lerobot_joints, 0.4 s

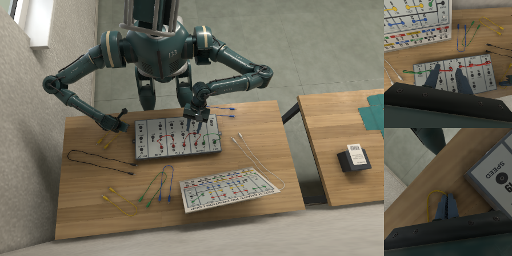R joints 56 67 -82 120 85 -78 -98, 293 -249 14, -26 16 -95, 52 85 0, 3. L joints 99 48 -81 125 79 -83 57, 445 126 274, 47 -17 -87, -35 -94 -1, 38. Torso joints 369. Base. Camera 782 43 1243, -33 8 -94, 11 99 4
{"right_j1.pos": 56.1, "right_j2.pos": 67.5, "right_j3.pos": -82.0, "right_j4.pos": 120.4, "right_j5.pos": 85.0, "right_j6.pos": -78.5, "right_j7.pos": -97.9, "right_grip.pos": 3, "left_j1.pos": 99.4, "left_j2.pos": 48.0, "left_j3.pos": -81.5, "left_j4.pos": 124.7, "left_j5.pos": 79.0, "left_j6.pos": -83.1, "left_j7.pos": 57.3, "left_grip.pos": 34, "t1.pos": 368.9, "forward.pos": 0.0, "left.pos": 0.0, "turn_left.pos": 0.0}

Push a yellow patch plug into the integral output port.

{"right_j1.pos": 56.8, "right_j2.pos": 67.8, "right_j3.pos": -81.2, "right_j4.pos": 121.3, "right_j5.pos": 85.9, "right_j6.pos": -79.4, "right_j7.pos": -96.9, "right_grip.pos": 6, "left_j1.pos": 99.4, "left_j2.pos": 48.0, "left_j3.pos": -81.5, "left_j4.pos": 124.7, "left_j5.pos": 79.0, "left_j6.pos": -83.1, "left_j7.pos": 57.3, "left_grip.pos": 34, "t1.pos": 368.9, "forward.pos": 0.0, "left.pos": 0.2, "turn_left.pos": 0.0}
